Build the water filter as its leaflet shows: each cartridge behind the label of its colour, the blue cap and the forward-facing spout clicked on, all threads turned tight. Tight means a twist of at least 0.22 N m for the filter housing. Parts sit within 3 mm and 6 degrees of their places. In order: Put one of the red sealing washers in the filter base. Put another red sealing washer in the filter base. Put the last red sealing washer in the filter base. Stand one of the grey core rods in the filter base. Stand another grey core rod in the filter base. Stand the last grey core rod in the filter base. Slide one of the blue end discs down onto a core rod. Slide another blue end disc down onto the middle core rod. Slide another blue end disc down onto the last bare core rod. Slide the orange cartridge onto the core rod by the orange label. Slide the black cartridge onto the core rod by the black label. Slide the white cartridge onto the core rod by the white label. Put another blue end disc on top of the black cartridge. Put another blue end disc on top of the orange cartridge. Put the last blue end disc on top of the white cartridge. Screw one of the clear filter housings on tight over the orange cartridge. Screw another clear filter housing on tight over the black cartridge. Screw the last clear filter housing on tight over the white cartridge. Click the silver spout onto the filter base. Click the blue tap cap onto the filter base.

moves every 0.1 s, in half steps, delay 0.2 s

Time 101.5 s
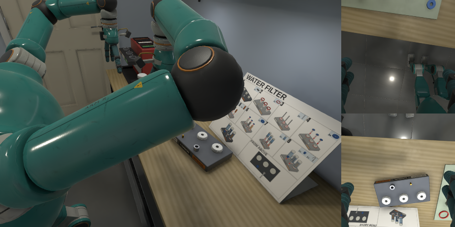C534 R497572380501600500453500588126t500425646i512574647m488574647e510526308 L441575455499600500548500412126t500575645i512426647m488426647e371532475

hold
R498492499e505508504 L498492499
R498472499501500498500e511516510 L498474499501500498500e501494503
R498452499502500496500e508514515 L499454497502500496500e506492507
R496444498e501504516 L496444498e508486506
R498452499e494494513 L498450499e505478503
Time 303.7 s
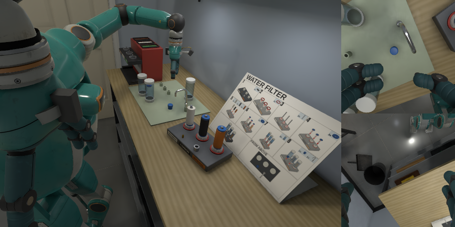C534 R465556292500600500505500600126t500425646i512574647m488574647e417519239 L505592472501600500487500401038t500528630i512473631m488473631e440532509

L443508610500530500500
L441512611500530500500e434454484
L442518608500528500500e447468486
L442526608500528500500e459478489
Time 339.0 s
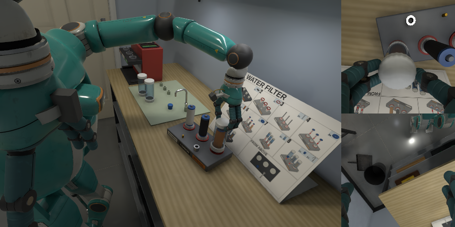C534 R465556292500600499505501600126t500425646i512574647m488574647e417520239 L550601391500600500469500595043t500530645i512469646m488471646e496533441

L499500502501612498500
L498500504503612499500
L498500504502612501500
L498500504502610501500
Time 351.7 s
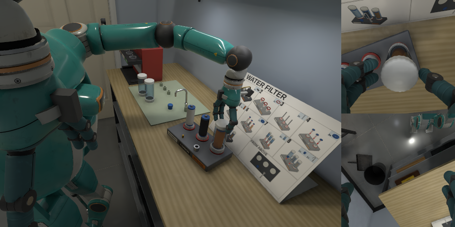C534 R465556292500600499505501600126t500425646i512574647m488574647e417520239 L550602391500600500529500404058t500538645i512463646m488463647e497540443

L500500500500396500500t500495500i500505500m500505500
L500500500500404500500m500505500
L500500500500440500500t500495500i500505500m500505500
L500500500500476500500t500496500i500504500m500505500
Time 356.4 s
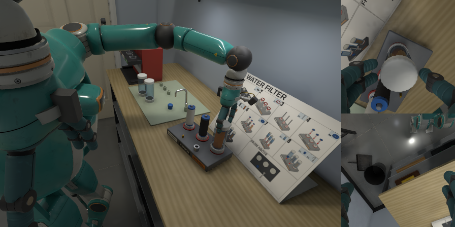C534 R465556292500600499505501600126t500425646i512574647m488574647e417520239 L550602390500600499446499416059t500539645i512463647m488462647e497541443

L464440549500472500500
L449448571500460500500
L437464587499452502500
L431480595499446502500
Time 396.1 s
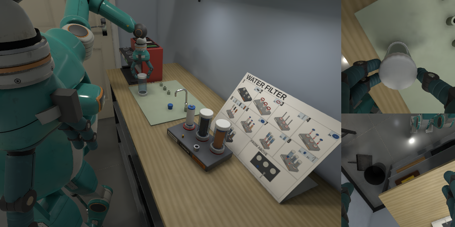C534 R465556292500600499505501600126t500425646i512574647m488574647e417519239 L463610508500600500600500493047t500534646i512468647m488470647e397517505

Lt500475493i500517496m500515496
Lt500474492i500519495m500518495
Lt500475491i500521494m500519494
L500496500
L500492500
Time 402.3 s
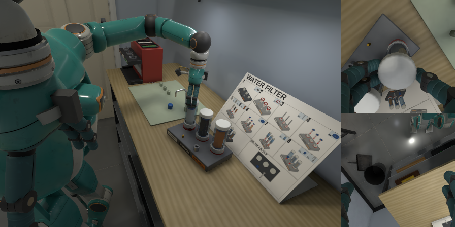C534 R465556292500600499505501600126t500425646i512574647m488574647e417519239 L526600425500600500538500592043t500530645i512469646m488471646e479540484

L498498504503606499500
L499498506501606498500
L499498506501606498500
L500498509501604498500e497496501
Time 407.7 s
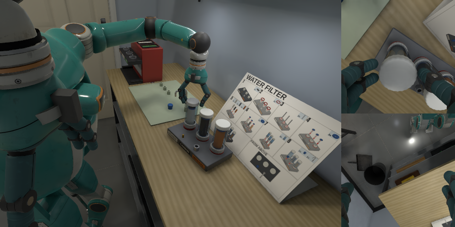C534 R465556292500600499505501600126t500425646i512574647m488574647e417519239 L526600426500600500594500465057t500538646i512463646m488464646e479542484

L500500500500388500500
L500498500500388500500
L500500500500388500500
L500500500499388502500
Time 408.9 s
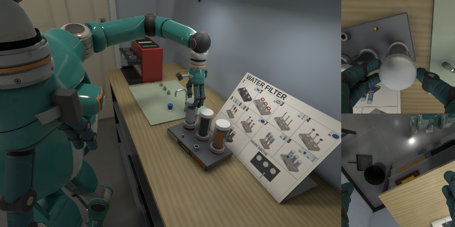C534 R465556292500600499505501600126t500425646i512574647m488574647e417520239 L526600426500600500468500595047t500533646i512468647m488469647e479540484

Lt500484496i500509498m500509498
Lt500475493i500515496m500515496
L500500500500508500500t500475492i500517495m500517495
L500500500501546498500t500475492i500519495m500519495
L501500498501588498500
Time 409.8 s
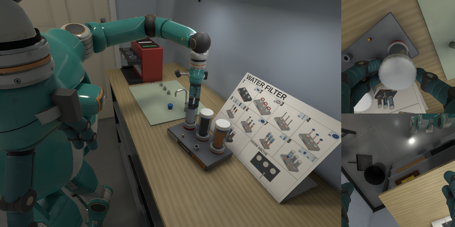C534 R465555292500600499505501600126t500425646i512574647m488574647e417519239 L526600426500600500520500598043t500531645i512470646m488471646e479541484

L500500500501612498500
L500500500501612498500
L499500502500612500500
L499500502500612500500
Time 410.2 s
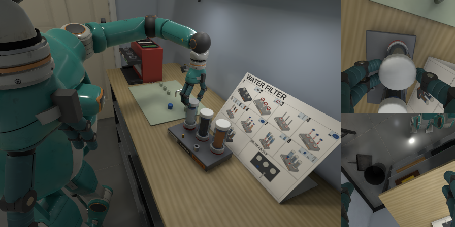C534 R465556292500600499505501600126t500425646i512574647m488574647e417520239 L526601425500600500586500552043t500531645i512470646m488471646e479541484

L499500502501612498500
L499500502501612498500
L501500503501612498500e498498499
L501500503501612498500
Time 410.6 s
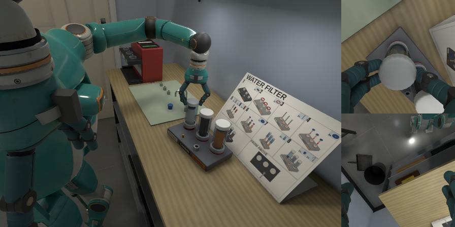C534 R465556292500600499505501600126t500425646i512574647m488574647e417520239 L526601425500600500596500472043t500531645i512470646m488471646e480542484

L501500503501612498500
L501500503500612500500
L501500503500612500500
L503500504498612499500
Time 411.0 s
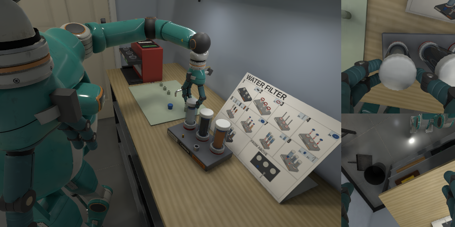C534 R465556292500600499505501600126t500425646i512574647m488574647e417519239 L526601425500600500544500410043t500531645i512470646m488471646e479543484

L504500502499612497500
L504500502499612497500e499496502
L504500502501612498500
L502500501500612500500
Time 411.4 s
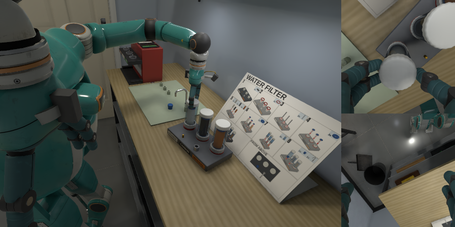C534 R465556292500600499505501600126t500425646i512574647m488574647e417519239 L526601425500600500464500407043t500531645i512470646m488471646e479544484

L502500501500612500500
L503500499500612500500
L503500499500612500500
L503500499498612499500
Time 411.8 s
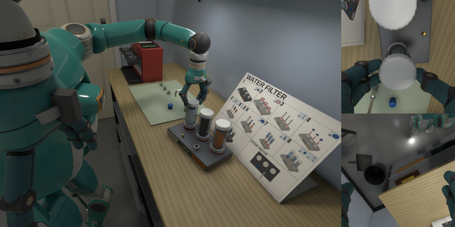C534 R465555292500600499505501600126t500425646i512574647m488574647e417519239 L526601426500600500407500464043t500531645i512470646m488471646e479544484

L503500499498612499500
L503500499500606500500t500481495i500514497m500514497
L501500498501566498500t500494499i500505499m500505499e501494498
L501500498t500501500i500499500m500499500
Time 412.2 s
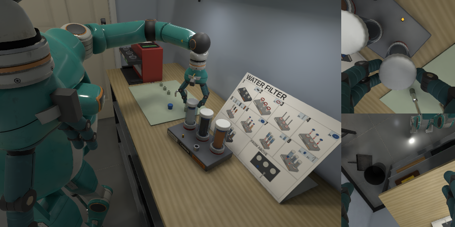C534 R465555292500600499505501600126t500425646i512574647m488574647e417519239 L526601426500600500410500544043t500531645i512470646m488471646e479545484

L501500498500504500500t500502500i500498500m500498500
Lt500503500i500497500m500497500
Lt500503500i500496500m500496500
Lt500504500i500495500m500494500
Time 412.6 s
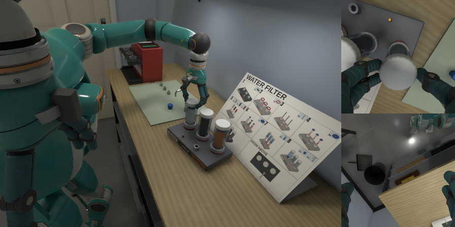C534 R465555292500600499505501600126t500425646i512574647m488574647e417519239 L526601426500600500427500568047t500534645i512469646m488469646e480544484

hold
Lm500497500
hold
hold
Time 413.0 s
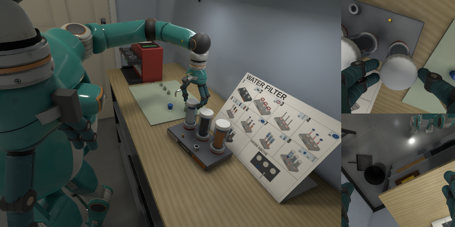C534 R465556292500600499505501600126t500425646i512574647m488574647e417519239 L526601425500600500427500568056t500537646i512464646m488464646e480544484

hold
L500500500500454500500
L500500500500408500500
L500500500499390502500
L500500500499388502500
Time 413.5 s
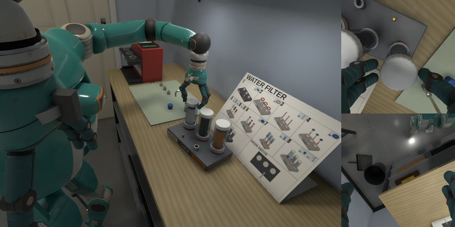C534 R465556292500600499505501600126t500425646i512574647m488574647e417519239 L526601426500600500414500550057t500538645i512464646m488463646e480544484

L500500500500388500500
L500500500500388500500
L499500502500388500500e499492502
L499500502500386500500
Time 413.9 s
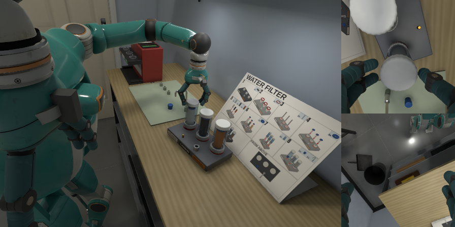C534 R465556292500600499505501600126t500425646i512574647m488574647e417519239 L526601425500600500404500471057t500538645i512464646m488463646e480544484

L500500500500388500500
L500500500500388500500
L500500500500388500500
L500500500499388502500
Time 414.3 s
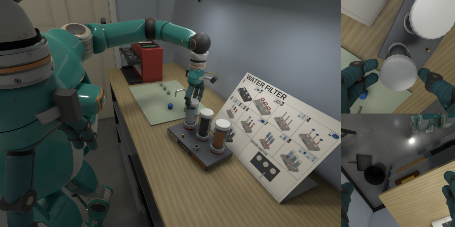C534 R465555292500600499505501600126t500425646i512574647m488574647e417519239 L526601426500600500457500410057t500538645i512464646m488463646e480543484

L500500500499388502500
L500500500500388500500e501492498
L500500500500386500500
L500500500500388500500
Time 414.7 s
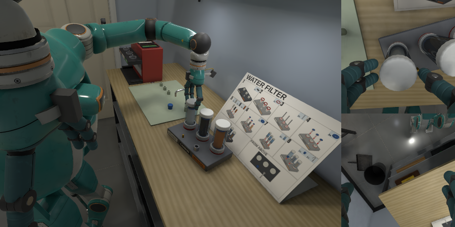C534 R465556292500600499505501600126t500425646i512574647m488574647e417519239 L526601426500600500537500407057t500538645i512464646m488463646e480544484

L500500500500388500500
L500500500500386500500
L500500500500388500500
L500500500499388502500e498492499
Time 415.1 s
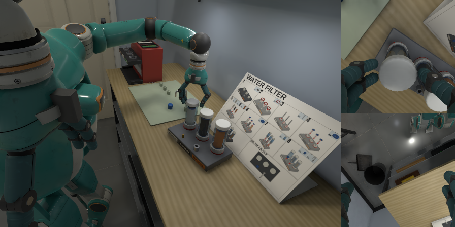C534 R465556292500600499505501600126t500425646i512574647m488574647e417519239 L526601426500600500594500465057t500538645i512464646m488463646e480543484

L500500500499388502500
L500498500500388500500
L500502500500388500500
L500500500500388500500
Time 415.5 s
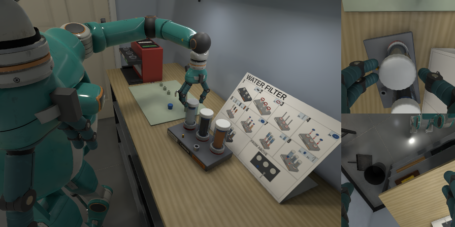C534 R465555292500600499505501600126t500425646i512574647m488574647e416519239 L526601426500600500589500545057t500538645i512464646m488463646e479541484

L500500500500388500500
L500500500500388500500t500496500i500504500m500504500
L500500500500388500500t500495500i500505500m500505500e500490500
L500500500499396502500t500495500m500505500
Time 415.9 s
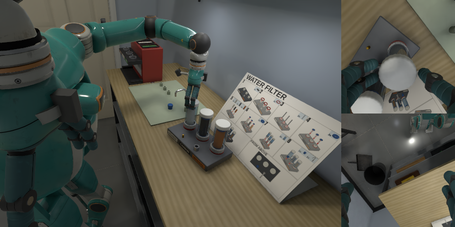C534 R465556292500600499505501600126t500425646i512574647m488574647e417519239 L526601426500600500527500596057t500538645i512464646m488463646e479541484

L500500500499434502500t500495500i500505500m500505500
L500500500498476499500t500495500i500505500m500505500
L500500500t500500499i500500501m500505500
L500500500500500500500t500495499i500503500m500503500
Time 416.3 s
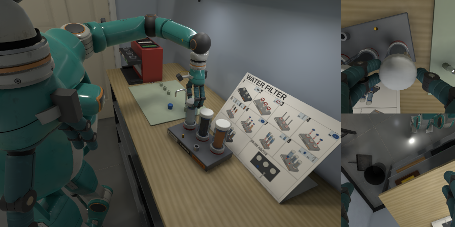C534 R465555292500600499505501600126t500425646i512574647m488574647e417519239 L526601426500600500468500595047t500533646i512468647m488469647e479540484

Lt500486497i500510498m500509498
Lt500477493i500517495m500516495
L500500500500508500500t500475492i500519495m500518495
L500500500500546500500t500475492i500520495m500519495
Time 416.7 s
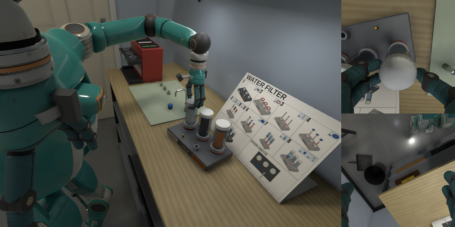C534 R465556292500600499505501600126t500425646i512574647m488574647e417519239 L526601426500600500467500594045t500532645i512469647m488470647e479540484

L501500498500588500500
L501500498501608498500
L498500499501612498500
L500500500500612500500
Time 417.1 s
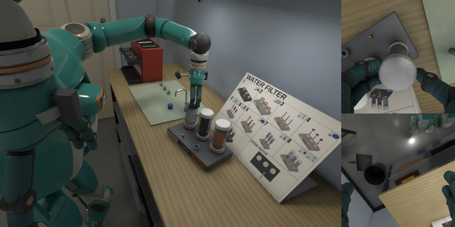C534 R465556292500600499505501600126t500425646i512574647m488574647e417519239 L526601426500600500510500600043t500531645i512470647m488471646e479541484

L500500500500612500500
L499500502501612498500e500496500
L499500502501612498500
L499500502501612498500
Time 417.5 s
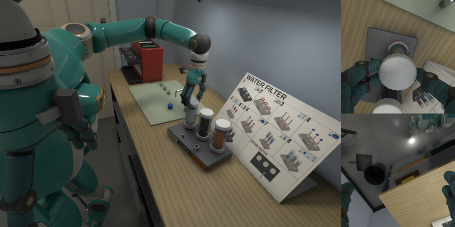C534 R465556292500600499505501600126t500425646i512574647m488574647e417519239 L526601425500600499580500560043t500531645i512470647m488471646e479542484

L499500502501612498500
L499500502501612498500
L501500503501612498500
L501500503501612498500
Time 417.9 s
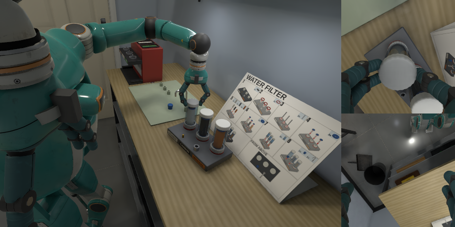C534 R465556292500600499505501600126t500425646i512574647m488574647e417519239 L526601425500600500598500482043t500531645i512470647m488471646e479542484

L501500503501610498500
L501500503501610498500e500496500
L503500504501614498500
L503500504500612500500
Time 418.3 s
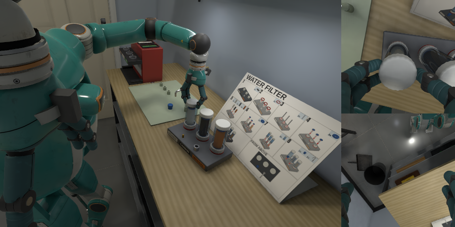C534 R465556292500600499505501600126t500425646i512574647m488574647e417519239 L526602425500600500554500416043t500531645i512470647m488471646e480543484

L504500502500612500500
L504500502498612499500
L504500502498612499500
L504500502499612497500
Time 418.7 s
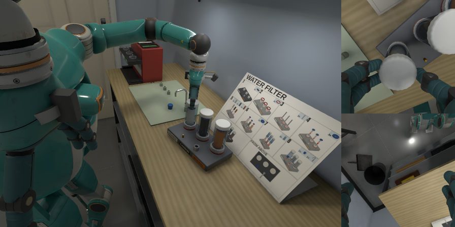C534 R465555292500600499505501600126t500425646i512574647m488574647e417519239 L526602425499600501474500404043t500531645i512470647m488471646e480543484

L503500499499612497500
L503500499500612500500e500496500
L503500499500612500500
L503500499500614500500
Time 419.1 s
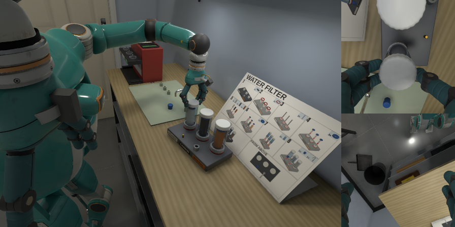C534 R465555292500600499505501600126t500425646i512574647m488574647e417519239 L526602426500600500411500454043t500531645i512470647m488471646e479545484

L503500499498612499500
L503500499500612500500
L501500498500604500500t500481495i500515496m500514497
L501500498500566500500t500494499i500505499m500505499
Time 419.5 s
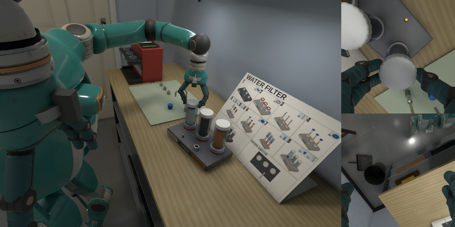C534 R465555292500600499505501600126t500425646i512574647m488574647e417520239 L526602426500600500406500534043t500531645i512470647m488471646e480545484

L501500498500524500500t500501500i500499500m500499500
Lt500502500i500498500m500498500
Lt500502500i500497500m500497500
L500500500500500500500t500503500i500496500m500496500
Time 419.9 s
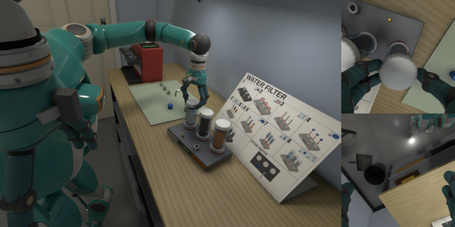C534 R465555292500600499505501600126t500425646i512574647m488574647e417519239 L526602426500600500427500568047t500534645i512469647m488470646e480545484

Lt500505500i500495500m500494500
hold
Lt500502500
hold
Lt500499500
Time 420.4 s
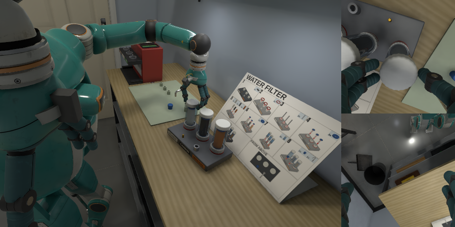C534 R465556292500600499505501600126t500425646i512574647m488574647e417520239 L526602426500600500427500568056t500538645i512464647m488465646e480545484

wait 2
L500500500500458500500
L500500500500416500500e497492501
L500500500500398500500
L500498500498396499500
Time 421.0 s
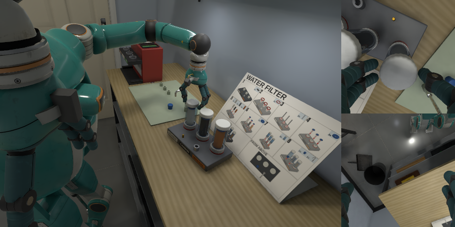C534 R465556292500600499505501600126t500425646i512574647m488574647e417520239 L526602426500600500414500552057t500538645i512464647m488463646e480545484

L500502500499396502500
L500500500500396500500
L500500500500398500500
L500500500500396500500
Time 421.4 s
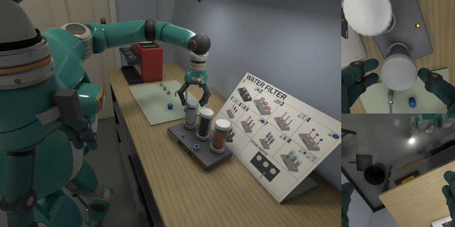C534 R465556292500600499505501600126t500425646i512574647m488574647e417519239 L526602426500600500402500478057t500538645i512464647m488463646e480544484

L500500500500396500500
L500500500500396500500e500492500
L500500500500396500500
L500498500500398500500
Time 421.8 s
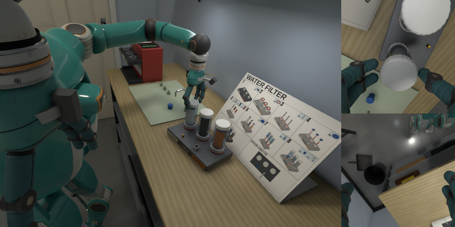C534 R465556292500600499505501600126t500425646i512574647m488574647e417519239 L526602426500600500445500417057t500538646i512464647m488463646e480544484

L500498500498396499500
L500500500497396501500
L500502500499396502500
L500500500500396500500t500496500i500504500m500504500
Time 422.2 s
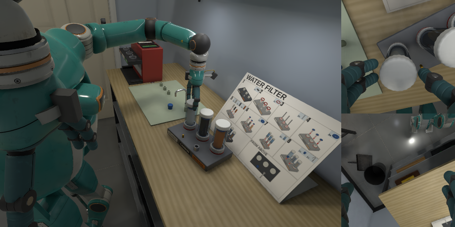C534 R465555292500600499505501600126t500425646i512574647m488574647e417519239 L526602426500600500518500402057t500538646i512464647m488463646e479543484

L500500500500398500500t500495500i500505500m500505500e500492500
L500500500500404500500t500495500i500505500m500505500
L500500500499438502500t500495500i500505500m500505500
Lt500495500i500505500m500505500
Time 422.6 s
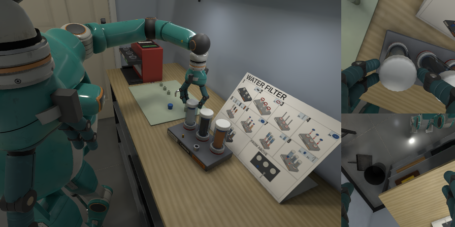C534 R465556292500600499505501600126t500425646i512574647m488574647e417519239 L526602426500600500580500441051t500535646i512467647m488467646e479543484

L500500500500496500500t500500499i500505500m500501500
Lt500491498i500506499m500506499
Lt500482495i500512497m500513497
Lt500474492i500518495m500519495
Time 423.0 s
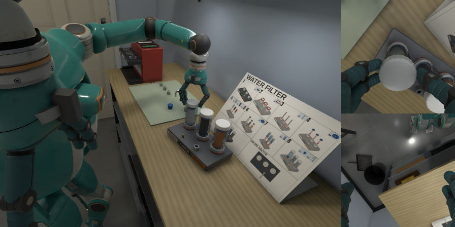C534 R465555292500600499505501600126t500425646i512574647m488574647e417519239 L526602426500600500590500457047t500533645i512470647m488468647e479543484

L500500500500506500500
L500500500500536500500t500475492i500519495m500519495
L500500500500566500500
L500500500500580500500
L500500500501584498500
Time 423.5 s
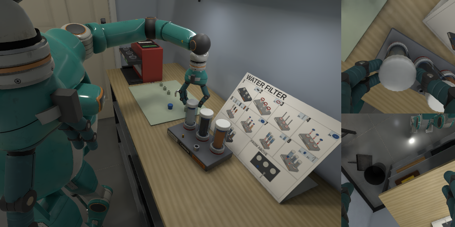C534 R465556292500600499505501600126t500425646i512574647m488574647e417519239 L526602426500600500585500447043t500531645i512470647m488470646e480543484

L499500502501584498500
L499500502500584500500
L499500502500584500500
L499500502500582500500e500496500
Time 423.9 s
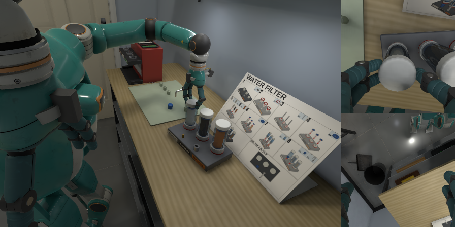C534 R465556292500600499505501600126t500425646i512574647m488574647e417519239 L526602425500600500540500408043t500531645i512470647m488470646e480544484

L499500502500560500500
L501500503500540500500
L501500503500530500500
L501500503500526500500
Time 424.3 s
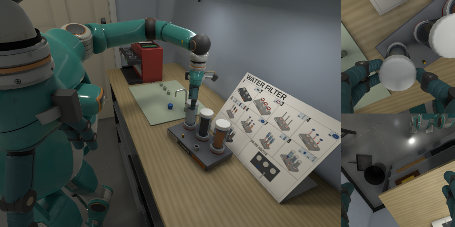C534 R465556292500600499505501600126t500425646i512574647m488574647e417519239 L526602425500600500485500401043t500531645i512471647m488470646e480543484

L501500503500526500500
L501500503501526498500
L501500503501526498500
L501500503500526500500
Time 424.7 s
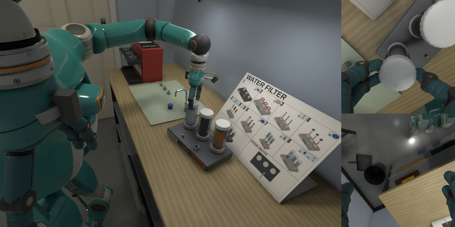C534 R465556292500600499505501600126t500425646i512574647m488574647e417519239 L526602425500600500465500406043t500531645i512471647m488470646e480544484

L501500503500526500500
L501500503500526500500
L501500503500528500500
L501500503500526500500
